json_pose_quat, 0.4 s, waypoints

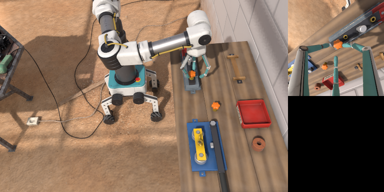R 441 -521 959, 0 0 -100, 90 44 0, 54, tips 0 -33 200, 29 16 199, -29 17 200. Base. Camera 294 -1316 1865, -8 60 -80, 99 0 -11
{"arm": {"position": [0.441, -0.521, 0.959], "rotation": [0.000, 0.531, 0.848, 0.001], "gripper": 0.054, "thumb": [0.000, -0.033, 0.200], "index": [0.029, 0.016, 0.199], "middle": [-0.029, 0.017, 0.200]}, "base": [0.000, 0.000, 0.000]}

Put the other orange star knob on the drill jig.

{"arm": {"position": [0.476, -0.582, 0.970], "rotation": [0.000, 0.160, 0.987, -0.001], "index": [0.029, 0.017, 0.199]}}
